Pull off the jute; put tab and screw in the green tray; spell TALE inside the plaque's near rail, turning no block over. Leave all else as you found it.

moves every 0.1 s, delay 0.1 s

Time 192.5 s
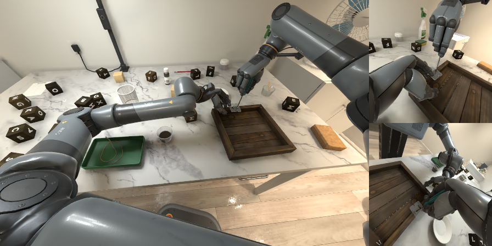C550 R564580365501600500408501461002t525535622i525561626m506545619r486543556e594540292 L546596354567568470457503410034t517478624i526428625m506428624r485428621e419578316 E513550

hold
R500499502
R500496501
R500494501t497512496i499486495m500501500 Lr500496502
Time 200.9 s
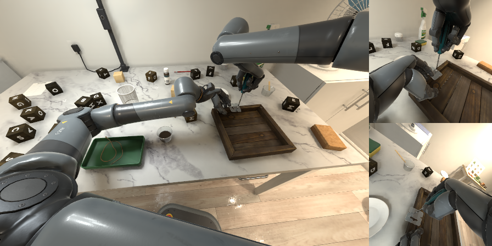C550 R563579365500600500600500492001t525536622i525562626m506545619r486543556e583516290 L546596353567568470457503410034t517478624i526428625m506428624r485427621e419578316 E513550

Rt498514495i498484495m500499500
Rt498512496i498485495m500500499
Rt498510496i499486495m500501500
Rt497509497i499487496m500501501
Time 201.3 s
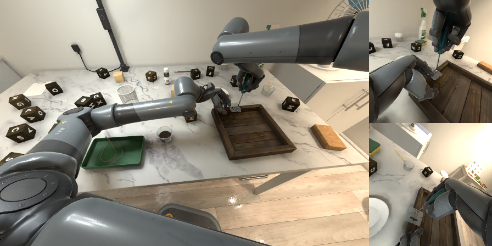C550 R563579365500600500600500492002t525536622i525562626m506546619r486543556e584516290 L546596353567568470457503410034t517478624i526428625m506428624r485428621e419578316 E513550

R500502502500499501500
R500503501499493501500m500501501
R501504500499486500500t498512496i499486495
R500504500499479500500t498514495i498485495m500500499 Lr500495501
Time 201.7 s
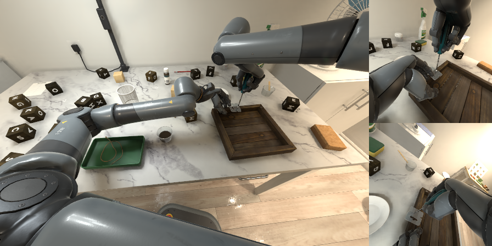C550 R563579365500600500600500503002t525535622i525562626m506545619r486543556e586516288 L546596354567568470457503410034t517478624i526428625m506428624r485428621e419578316 E513550

R500504500499473501500t498515495
R500504499500470501500
R501504498500470501500m500499500
R501504499499470501500
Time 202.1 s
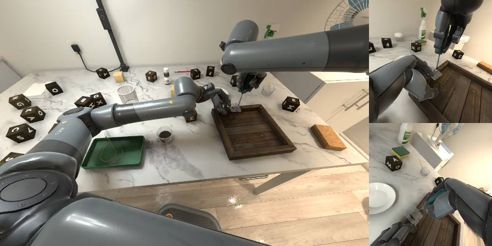C550 R563579364500600500590500543001t525536622i525562626m506546619r486543556e595515281 L546596353567568470457503410034t517478624i526428625m506428624r485427621e419578316 E513550

R501504499499470500500
R501504499499469500500
R501504499499469501500
R502505499499470501500 Lr500496502
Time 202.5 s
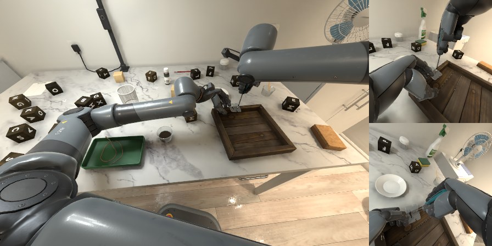C550 R563578364500600500562500578001t525536622i525562626m506545619r486543556e605517273 L546596353567568470457503410034t517478624i526428625m506428624r485427621e419578316 E513550

R502505499499470501500
R502504500499469501500
R503504500499469501500
R503504500499470501500 Lr500496501
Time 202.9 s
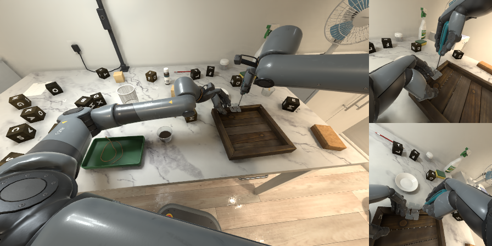C550 R564578363500600500522500598001t525536622i525562626m506545619r486543556e612520265 L546596354567568470457503410034t517478624i526428625m506428624r485428621e419578316 E513550

R503504500499470501500
R503504500499470501500
R503504500500470501500
R503504501500470500500
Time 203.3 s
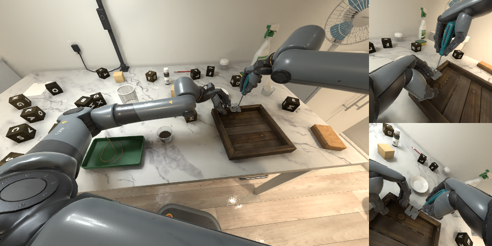C550 R564578363499600500477500597001t525536622i525562626m506545619r486543556e616523261 L546596353567568470457503410034t517478624i526428625m506428624r485427621e419578316 E513550

R503504501499470500500
R503504501499470500500 Lr500497502
R503504502499469500500
R503504502499469500500
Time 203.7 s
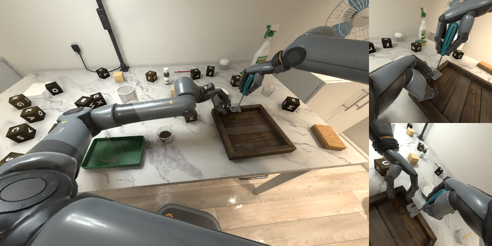C550 R565578363500600501437500578001t525536622i525562626m506545619r486543556e617526263 L546596354567568470457503410034t517478624i526428625m506428624r485428621e419578316 E513550

R503504502499469501500
R503504502499470501500
R502503503499470500500
R502503503499469499500
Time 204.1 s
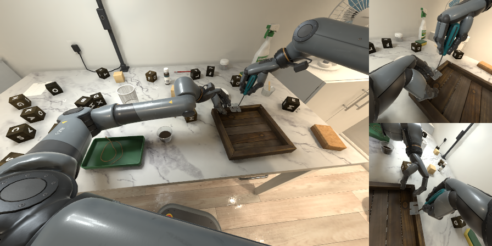C550 R566578363499600501410499543001t525536622i525562626m506545619r486543556e614532271 L546596354567569470457503410034t517478624i526428625m506428624r485428621e419578316 E513550

R502504503499469500500 Lr500496501
R502504503499469500500
R502503504499470500500
R501503504499470500500
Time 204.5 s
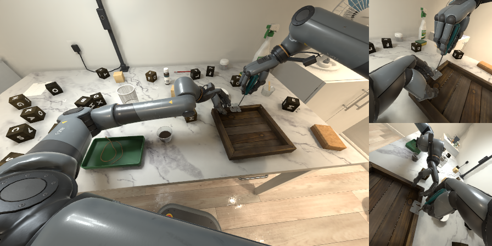C550 R567578364499600500400499499001t525536622i525562626m506545619r486543556e606537282 L546596354567569470457503410034t517478624i526428625m506428624r485428621e419578316 E513550

R500504504500470499500
R500504503500476499500
R500503502499483500500
R501503502499490500500
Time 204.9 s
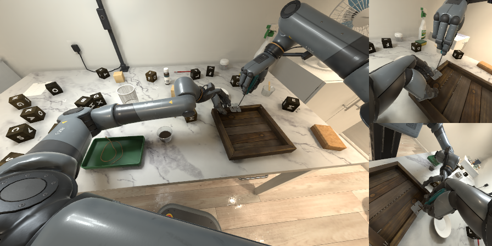C550 R567579364499600500407499464001t525536622i525562626m506545619r486543556e596539291 L546596354567568470457503410034t517478624i526428625m506428624r485427621e419578316 E513550

hold
hold
Rt497514495m500501501
R501501502500501500500
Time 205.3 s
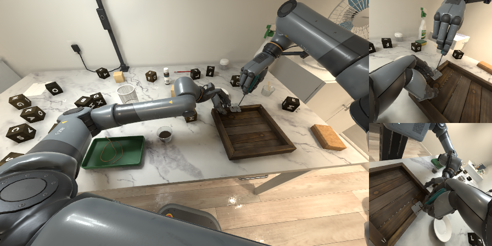C550 R567579364499600500408499461001t525536622i525562626m506545619r486543556e595539291 L546596354567568470457503410034t517478624i526428625m506428624r485428621e419578316 E513550

R500501501500506499500
R500501501500513498500t497511496m500501501
R501501500500521499500t496509497i499487495m500503501
R501502500501527500500t497511496i499486495m500502501
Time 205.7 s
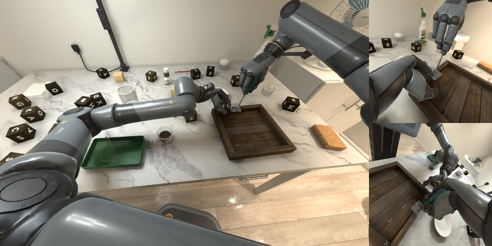C550 R567578364501600500402501480002t524536623i525562626m506546619r486543556e601539287 L547596353567568470457503410034t517478624i526428625m506428624r485428621e419578316 E513550

R501502500501530500500t497513496i498485495m500501501e527493474
R501502499500530500500t498515495i498484495m500500501
R500502499500530500500
R500502500500530500500
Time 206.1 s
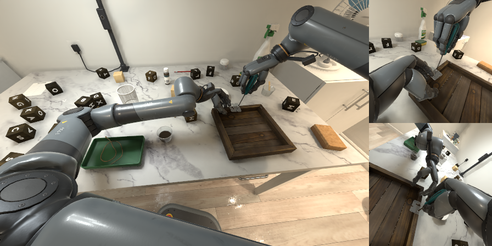C550 R566578363501600500403501524002t524536623i525562626m506546619r486543556e611536276 L546596353567568470457503410034t517478624i526428625m506428624r485428621e419578316 E513550

R500503500500530500500
R499503500500530500500
R499503500500530500500e509487479
R499503500500530500500
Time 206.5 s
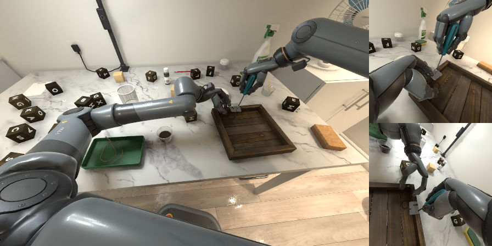C550 R566578363501600500420501560002t524536623i525562626m506546619r486543556e616533269 L546596354567568470457503410034t517478624i526428625m506428624r485428621e419578316 E513550

R499503500500530500500 Lr500497502
R499503501500530500500
R499503501500530500500
R499503501500530499500
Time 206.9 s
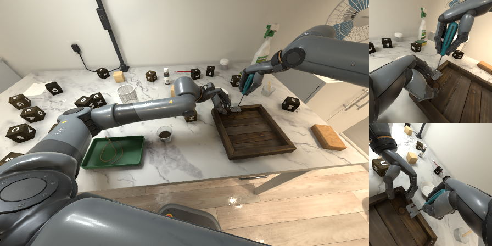C550 R565578363500600500458500591002t524536623i525562626m506546619r486543556e618528261 L546596354567568470457503410034t517478624i526428625m506428624r485428621e419578316 E513550

R499503501500530499500
R499503502500530499500e495493505
R499503502500531499500
R499503502500530499500 Lr500496501
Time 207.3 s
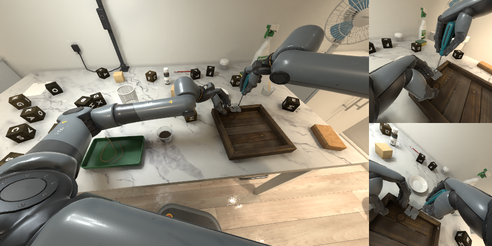C550 R564578363500600501503499600002t524536623i525562626m506546619r486543556e616525263 L546596354567569470457503410034t517478624i526428625m506428624r485428621e419578316 E513550

R499503503500530500500
R499503503499531500500
R499502503499530499500
R499502503499530499500e482493521
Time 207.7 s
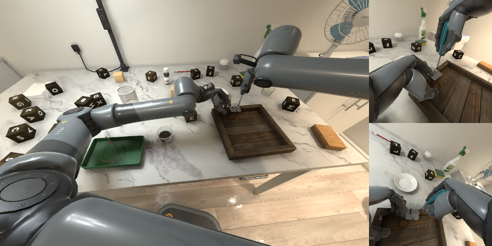C550 R563578363500600500545500589002t524536623i525562626m506546619r486543556e611524270 L546596354567569470457503410034t517478624i526428625m506428624r485428621e419578316 E513550

R500502503500531499500
R500502503500530499500
R500502504499530499500
R500502504499530499500
